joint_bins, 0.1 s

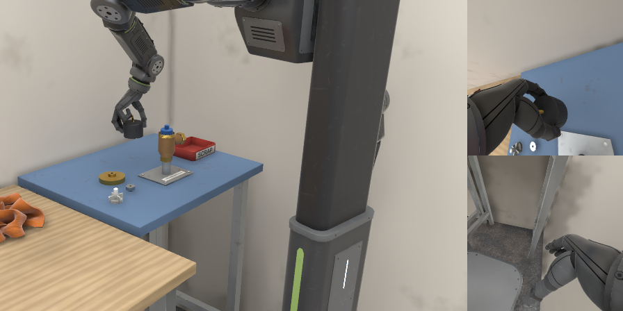R joints -20 10 -4 30 -32 29 59, 107 -243 634, -7 36 -93, 98 -15 -14, 81, tips 13 -10 103, 18 89 104, 3 90 105, -11 90 102, -24 88 86. L joints 83 18 -126 78 69 -62 122, 534 129 956, -20 -18 -96, -63 -73 26, 54, tips 12 -6 104, 20 -72 105, 5 -73 105, -9 -36 47, -18 -35 43. Torso joints 931. Base. Camera -701 929 1402, 67 -66 -34, -69 -72 6

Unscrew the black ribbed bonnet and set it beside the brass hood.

128 128 128 127 128 128 128 255 128 128 128 128 128 128 128 128 128 128 128 128 128 128 128 116 122 130 105 127 141 105 124 128 128 128 128 128 128 128 128 128 128 128 128 128 128 128 128 128 128 128
